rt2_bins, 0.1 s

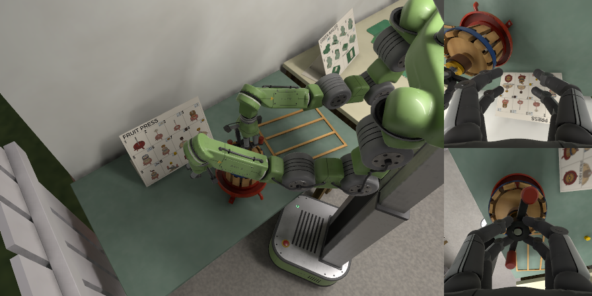R 465 99 261, 0 0 -100, 71 -70 0, 14, tips 19 -15 146, 18 15 146, -18 16 146, -18 -15 145. L 559 267 270, 12 -30 -94, 63 76 -16, 51, tips 18 33 146, 18 -33 146, -18 -34 146, -18 33 146. Base. Camera 279 755 1220, 22 -51 -83, -92 -40 0

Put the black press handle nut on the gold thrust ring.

0 128 128 127 128 128 128 255 128 128 128 128 128 128 128 128 128 128 128 128 128 128 128 128 128 128 152 128 128 128 128 128 128 128 128 128 128 128 128 128 128 128
